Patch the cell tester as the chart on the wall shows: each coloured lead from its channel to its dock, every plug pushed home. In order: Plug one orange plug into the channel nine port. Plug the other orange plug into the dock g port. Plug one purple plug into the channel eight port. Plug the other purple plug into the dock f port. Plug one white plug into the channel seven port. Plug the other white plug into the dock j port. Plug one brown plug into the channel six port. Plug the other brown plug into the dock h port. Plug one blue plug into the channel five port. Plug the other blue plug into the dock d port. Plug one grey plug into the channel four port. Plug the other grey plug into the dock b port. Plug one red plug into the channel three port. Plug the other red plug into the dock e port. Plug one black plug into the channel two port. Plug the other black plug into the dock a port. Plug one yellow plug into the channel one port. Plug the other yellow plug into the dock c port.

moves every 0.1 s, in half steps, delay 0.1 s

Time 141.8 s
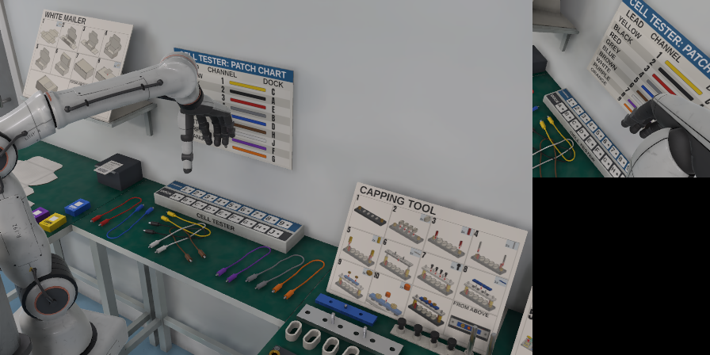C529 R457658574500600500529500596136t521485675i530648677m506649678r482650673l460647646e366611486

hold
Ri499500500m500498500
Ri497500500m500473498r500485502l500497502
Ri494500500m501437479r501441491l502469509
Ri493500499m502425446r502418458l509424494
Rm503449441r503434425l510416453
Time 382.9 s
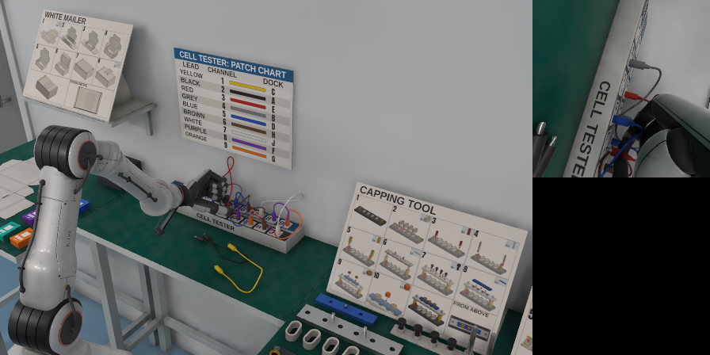C529 R473725613588545513485500599000t524551653i526579656m509564589r485560580l469559573e399620500

R500502497
R500506497
R497506497
R497506497
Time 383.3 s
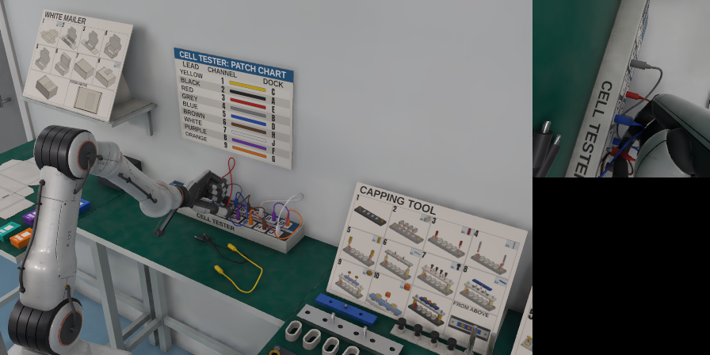C529 R473725612588545513485500599000t524551653i526579656m509564589r485560580l469559573e399620500

R497506497
hold
R498504496
hold
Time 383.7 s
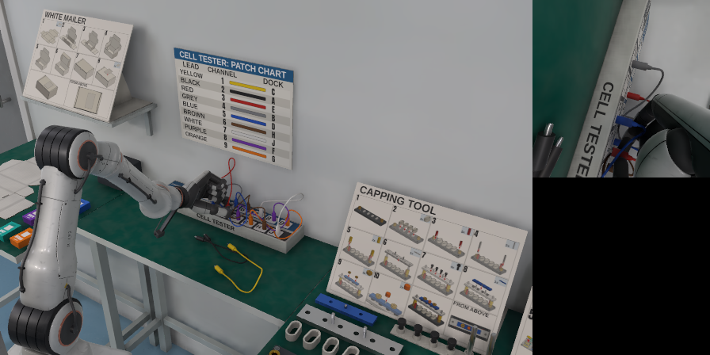C529 R472726612588545513485499599000t524552653i526579656m509564589r485560580l469559573e399620500

Rt502512496i502488494r500501499
R494504495501502501500t503514494i503485492
R491504492504504501500t503515494
R493506493i503484492
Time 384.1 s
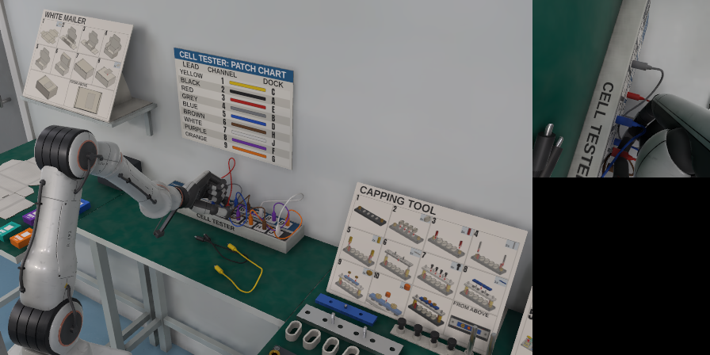C529 R472726612588545513486499599000t523552653i526580656m509564589r486561580l469559573e399620500

R494510495
R494516495500500500500
R494520495
R495522493
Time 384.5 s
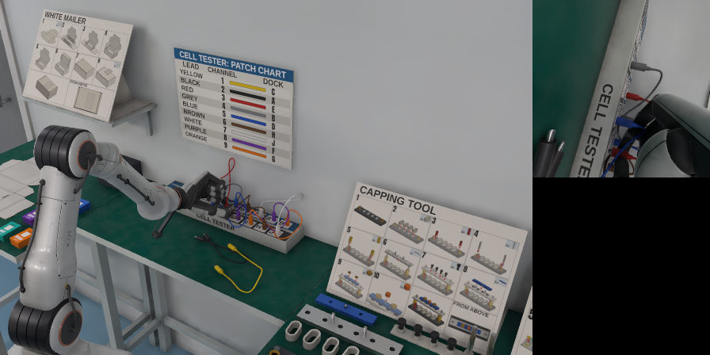C529 R471726612589545513487497599000t523553653i526580657m509564589r486561580l469559573e399620501

R497524494
R497526494
R497522494
hold
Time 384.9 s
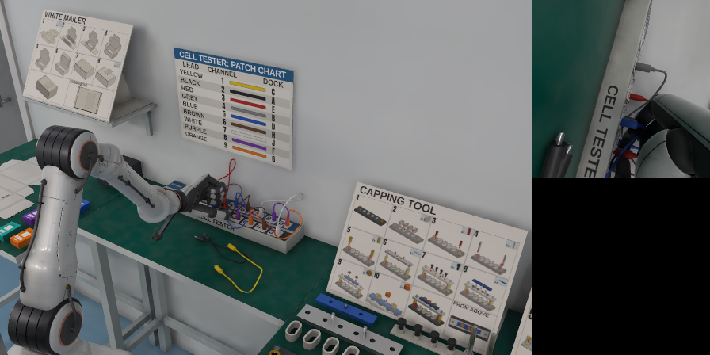C529 R471728611588545513487496599000t521554652i526578657m509564589r486561580l469559573e399621502

hold
R494518495
hold
Rt505513495i503484491
R496512496t504509497i502490494m500500503r500499502l501499502
R497506497t504500500i501500498m500499505r500499505l502496504
R499504499t503494502i499507500m500498513r500499509l501497510
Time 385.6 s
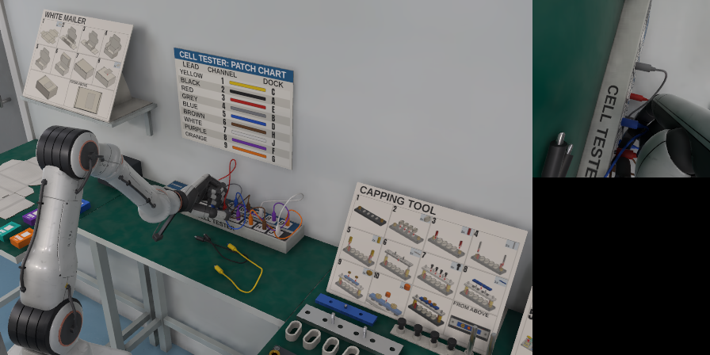C529 R472728611588546513487496599000t521554652i526579657m509564591r486560581l469558574e399621502

R499498499t503493502i499507500m500499508r500498506
R497488500t502494502i499506501m500500505r500499503l500500506
R493480499499498499500t501497501i500502500m499500506r500500503
R493476499497498500500t499500500m499500507r500500503l500500502
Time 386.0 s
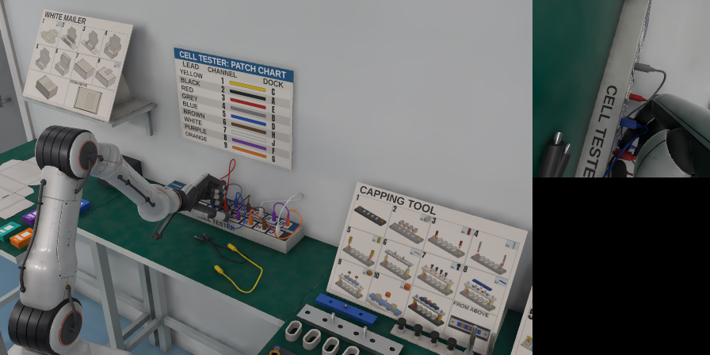C529 R471727612588546513487497599006t525547655i525587657m509562601r486558589l470555583e399620501

R494476497497500500500t499501500i500499500m500500503r500500503
R494476497497500500500r500499502
R494478497497498500500r500499502
R496486499
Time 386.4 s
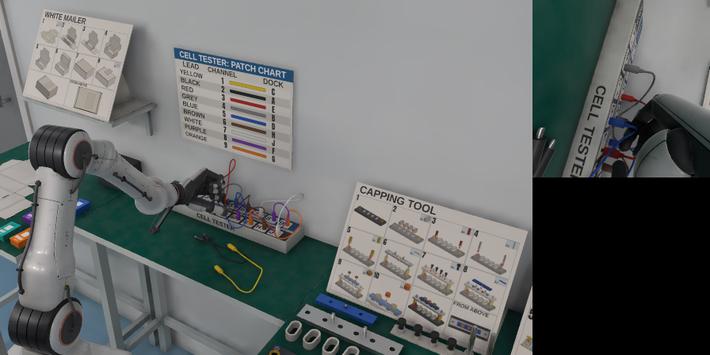C529 R470722611588546513486500599006t524547655i525586657m509562606r486557593l469555585e397619498

hold
R500498497
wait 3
Rt500505500i500495500
R500500497
